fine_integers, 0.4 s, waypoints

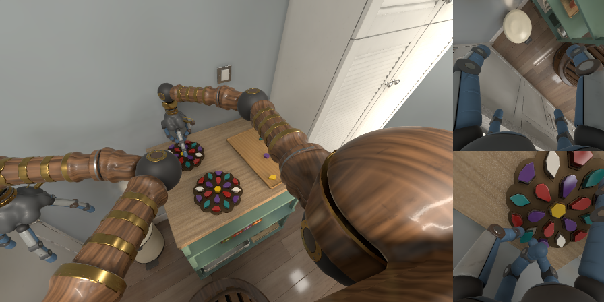R 865 -204 47, -1 0 -100, 13 99 0, 17, tips 0 -25 180, 149 0 155, 0 12 179, 25 0 126. L 604 329 119, 0 0 -100, 0 -100 0, 195, tips 0 110 179, 110 0 179, 0 -110 179, -110 0 179. Base. Head -32 46. Camera 108 -43 715, 59 -37 -72, -53 -85 0
86520,-20436,4667,-2080,-31279,-48,1726,0,-2523,18014,14869,2,15479,47,1163,17881,2511,1,12559,60430,32876,11905,-31394,1,36,19540,0,10970,17885,10981,2,17879,0,-10981,17880,-10984,0,17878,0,0,0,-5574,8020

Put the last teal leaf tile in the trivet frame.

86741,-20187,4661,-1869,-31351,20,227,0,-2184,17864,14825,2,15524,51,624,17596,2564,1,12522,60384,32817,11965,-31396,4,33,19540,0,10970,17885,10981,2,17879,0,-10982,17880,-10984,0,17878,-3,-3,2,-5579,8021
